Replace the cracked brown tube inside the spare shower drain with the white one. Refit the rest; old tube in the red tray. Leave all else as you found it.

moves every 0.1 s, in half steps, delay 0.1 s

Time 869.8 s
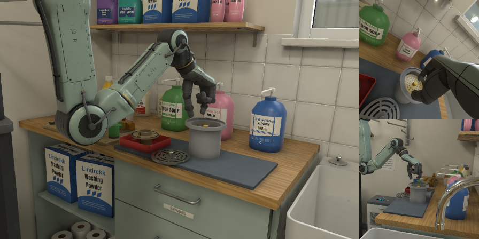C513 R519552493505600504576494564020t520529649i520584650m508552588r486549578e445546421

R456500481500534500500
R455502479498534501500
R455502479498534501500
R458506482500534500500
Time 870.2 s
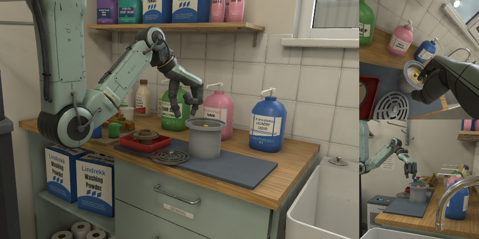C513 R509552489506600503591494541020t520529649i520584650m508552589r486549580e439547414

R463516483501534502500
R468532485499534503500
R476552488498534501500
R485576495498534501500
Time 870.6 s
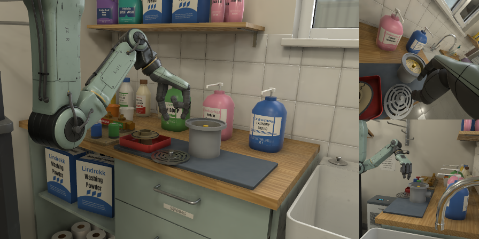C513 R501555484506600501599494516020t520529649i520584650m508552589r486549580e437546409

R493592499500532500500
R497582499500526500500
R500558500500518500500
R498528501501510502500
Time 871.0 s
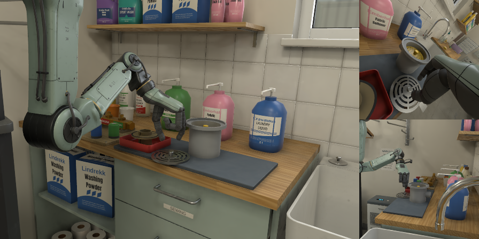C513 R499573483506600499599493492020t520529649i520584650m508552589r486549580e436546406

hold
R500500500500500500500
hold
hold
hold
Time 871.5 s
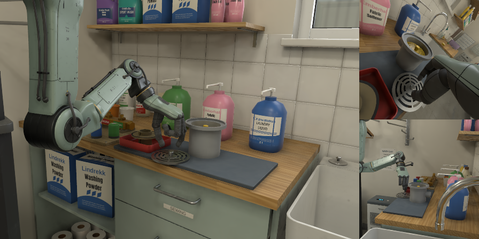C513 R498577484506600499599494488020t520529649i520584650m508552589r486549580e436546406

hold
R503514501t500504500i500498500
R504528500t500505500i500496500
R504532500t500505500
R502528499t500505500i500496500
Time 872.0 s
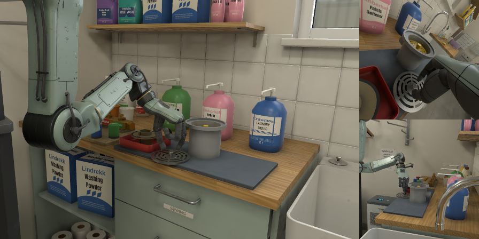C513 R499580484506600499599494488017t520532649i520583650m508552589r486549580e436546405

R500518500t500504500i500496500
R500506500t500504500i500496500
Rt499504500i500496500
Rt499504500i500496500
